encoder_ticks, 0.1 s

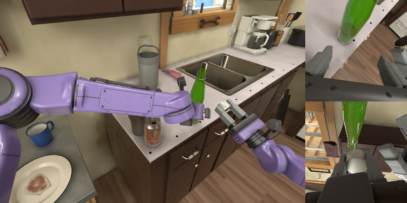R joints 87 69 79 112 94 -35 -8, 599 -170 1083, 70 65 31, -59 76 -25, 38. L joints 126 16 64 99 61 52 75, 584 -67 1051, 68 -34 -65, -24 -94 23, 94. Torso joints 693. Camera 136 14 1424, 79 13 -60, 16 -99 0
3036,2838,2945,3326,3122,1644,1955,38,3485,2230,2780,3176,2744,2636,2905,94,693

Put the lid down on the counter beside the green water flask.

2880,2735,2975,3225,3159,1288,2237,0,3478,2240,2835,3136,2924,2684,2758,94,693
